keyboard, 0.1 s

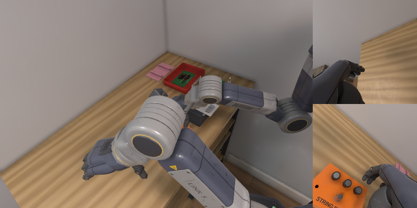R 29 597 493, 0 100 0, -76 0 65, 66, tips 15 6 124, 24 87 125, 7 87 126, -10 40 66, -22 39 60. L -123 420 211, 0 100 0, 96 0 -27, 96, tips 15 12 123, 21 -106 124, 4 -106 125, -13 -107 122, -28 -104 102. Base. Camera 697, -6 71 70, 100 9 0

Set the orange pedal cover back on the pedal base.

R> a8 f1 s8 x1
